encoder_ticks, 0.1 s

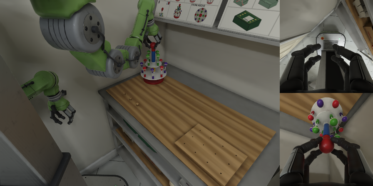R joints 19 34 27 67 126 137 40, 656 -403 262, 33 -15 -93, 37 93 -2, 19, tips 20 -17 145, 18 18 145, -18 19 145, -18 -18 145. L joints -39 -54 53 102 44 -126 173, 241 70 25, 0 0 -100, 0 -100 0, 29, tips 18 23 147, 18 -22 146, -18 -22 146, -18 22 146. Torso joints 737. Base. Camera -320 -386 619, 80 7 -60, 5 -100 -6
2263,2434,2360,2814,3484,3606,2500,19,20,-17,145,18,18,145,-18,19,145,-18,-18,145,1608,1436,2650,3203,2550,619,4014,29,18,23,147,18,-22,146,-18,-22,146,-18,22,146,737,0,0,2048

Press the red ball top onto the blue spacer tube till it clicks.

2262,2434,2357,2817,3486,3597,2505,21,19,-19,144,18,20,144,-18,20,144,-18,-18,145,1608,1437,2651,3202,2550,619,4014,29,18,23,147,18,-23,147,-18,-23,147,-18,23,147,737,0,0,2048
